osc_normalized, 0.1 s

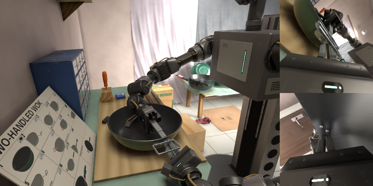R 540 213 85, -29 91 -28, -8 -32 -94, 7. L 528 243 73, 11 -99 8, -72 -2 69, 7. Base. Camera 699 729 475, -15 -92 -36, -98 18 -5

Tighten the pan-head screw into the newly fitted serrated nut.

[0.000, 0.001, 0.006, -0.003, 0.008, -0.001, 0.69, 0.000, 0.000, 0.000, 0.000, 0.000, 0.000, 0.99, 0.000, 0.000, 0.000]
